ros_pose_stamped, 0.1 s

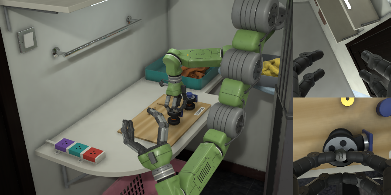R 349 -181 842, -5 3 -100, -50 -87 0, 14, tips 19 -16 131, 18 14 131, -18 6 130, -18 -6 129. L 409 450 1154, 43 -53 73, 89 11 -45, 61, tips 19 39 147, 18 -39 147, -18 -39 147, -18 39 147. Base. Camera 233 1407 1697, 14 -89 -44, -99 -14 -4
right_pose: {position: {x: 0.3489, y: -0.1813, z: 0.8418}, orientation: {x: -0.965, y: 0.259, z: 0.030, w: 0.007}}
right_gripper: {position: 0.0140}
right_thumb: {thumb_x: 0.0189, thumb_y: -0.0165, thumb_z: 0.1312}
right_index: {index_x: 0.0184, index_y: 0.0136, index_z: 0.1313}
right_middle: {middle_x: -0.0184, middle_y: 0.0062, middle_z: 0.1295}
right_ring: {ring_x: -0.0184, ring_y: -0.0060, ring_z: 0.1293}
left_pose: {position: {x: 0.4085, y: 0.4503, z: 1.1537}, orientation: {x: 0.031, y: 0.366, z: -0.666, w: 0.649}}
left_gripper: {position: 0.0613}
left_thumb: {thumb_x: 0.0188, thumb_y: 0.0385, thumb_z: 0.1466}
left_index: {index_x: 0.0184, index_y: -0.0388, index_z: 0.1467}
left_middle: {middle_x: -0.0184, middle_y: -0.0388, middle_z: 0.1467}
left_ring: {ring_x: -0.0184, ring_y: 0.0390, ring_z: 0.1466}
base: {forward: 0.0000, left: 0.0000, turn_left: 0.000}

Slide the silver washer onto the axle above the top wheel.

right_pose: {position: {x: 0.3498, y: -0.1812, z: 0.8373}, orientation: {x: -0.965, y: 0.259, z: 0.029, w: 0.007}}
right_gripper: {position: 0.0001}
right_thumb: {thumb_x: 0.0188, thumb_y: -0.0107, thumb_z: 0.1281}
right_index: {index_x: 0.0184, index_y: 0.0046, index_z: 0.1264}
right_middle: {middle_x: -0.0184, middle_y: 0.0033, middle_z: 0.1279}
right_ring: {ring_x: -0.0184, ring_y: -0.0022, ring_z: 0.1267}
left_pose: {position: {x: 0.4092, y: 0.4503, z: 1.1534}, orientation: {x: 0.031, y: 0.367, z: -0.666, w: 0.649}}
left_gripper: {position: 0.0618}
left_thumb: {thumb_x: 0.0188, thumb_y: 0.0387, thumb_z: 0.1466}
left_index: {index_x: 0.0184, index_y: -0.0386, index_z: 0.1467}
left_middle: {middle_x: -0.0184, middle_y: -0.0394, middle_z: 0.1467}
left_ring: {ring_x: -0.0184, ring_y: 0.0395, ring_z: 0.1466}
base: {forward: -0.0001, left: 0.0001, turn_left: 0.000}
